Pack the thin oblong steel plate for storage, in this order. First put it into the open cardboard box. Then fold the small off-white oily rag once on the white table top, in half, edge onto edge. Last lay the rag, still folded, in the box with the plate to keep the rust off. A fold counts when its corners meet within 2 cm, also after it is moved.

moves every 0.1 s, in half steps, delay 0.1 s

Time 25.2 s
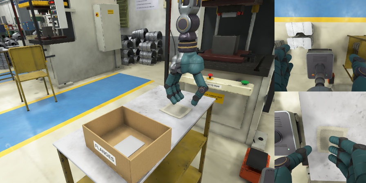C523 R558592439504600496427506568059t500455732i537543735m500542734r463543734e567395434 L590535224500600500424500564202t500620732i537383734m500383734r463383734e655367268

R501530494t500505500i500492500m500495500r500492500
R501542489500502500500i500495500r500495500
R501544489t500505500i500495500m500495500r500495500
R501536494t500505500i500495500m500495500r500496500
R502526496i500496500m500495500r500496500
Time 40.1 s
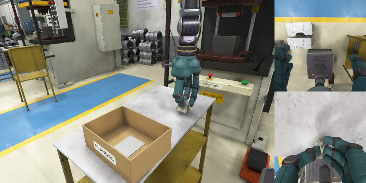C523 R553594437499600500559500580004t500489729i537523735m500521732r463523734e565397434 L590535224500600500423500564202t500620732i537383734m500383734r463383734e655367268

R463452461501470498500e466466393
R459446456501466498500e470466389
R454442452501462498500e477464385
R450440450501460498500e484466389
R450446452501460498500
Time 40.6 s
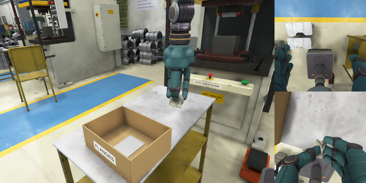C523 R541581426499600499533501595003t500489729i537523735m500521732r463523734e560386411 L590535224500600500423500564202t500620732i537383734m500383734r463383734e655367269

R448450451501462498500
R444458450503462499500
R443464447502462501500
R442474444500462500500
R439480442500462500500
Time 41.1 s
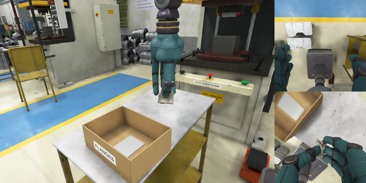C523 R525569411500600500494500600003t500489729i537523735m500521732r463523734e560378388 L590535224500600500423500564202t500620732i537383734m500383734r463383734e655367269

R438486440500462500500
R436492439500462500500
R438494440502462501500
R436494439501462503500
R436494439499462502500
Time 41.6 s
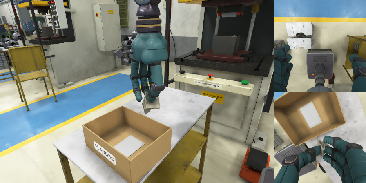C523 R507568395501600500460500592003t500489728i537523735m500521732r463523734e556382375 L590535224500600500423500564202t500620732i537383734m500383734r463383734e655366269

R435494441499462502500
R437494442499462502500
R439494442498464504500
R449494449498470504500
R462494462500478504500
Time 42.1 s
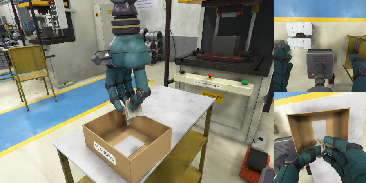C523 R491567382501600500434501575003t500489728i537523735m500521732r463523734e553387369 L590535224500600500423500564202t500620732i537383734m500383734r463383734e655366269

R479496479501486503500
R493496490499494502500
hold
hold
hold
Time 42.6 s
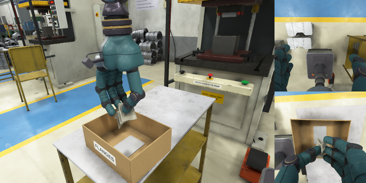C523 R487567377501600500427500569003t500489728i537523735m500521732r463523734e552389366 L590535224500600500423500564202t500620732i537383734m500383734r463383734e655366269

R502494501499500502500
hold
hold
hold
hold
